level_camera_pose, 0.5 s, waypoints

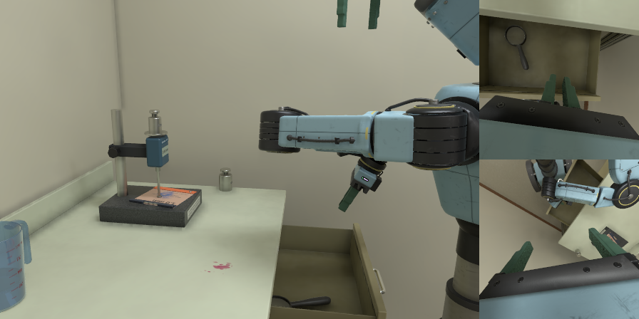R 297 -78 1052, 0 100 0, -81 0 -59, 110. L 284 393 1008, -42 90 14, 30 0 95, 14. Camera 619, 0 26 97, 100 0 0
R574481513500600500419500441110 L571598502458590514530500595014

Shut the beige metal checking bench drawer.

L592620496478597504518500598014
